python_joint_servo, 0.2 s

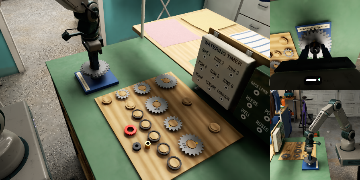R joints -36 25 -5 110 3 44 32, 460 244 948, 0 0 -100, 6 100 0, 43. Torso joints 516. Base. Camera 230 -464 1461, 39 63 -67, 86 -51 1
arm.servo_j([-0.625, 0.440, -0.094, 1.926, 0.052, 0.776, 0.561])
arm.gripper.move(0.043)
torso.move(0.516)
base.move(0.000, 0.000, 0.000)

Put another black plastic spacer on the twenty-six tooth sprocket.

arm.servo_j([-0.624, 0.447, -0.092, 1.930, 0.053, 0.765, 0.561])
arm.gripper.move(0.033)
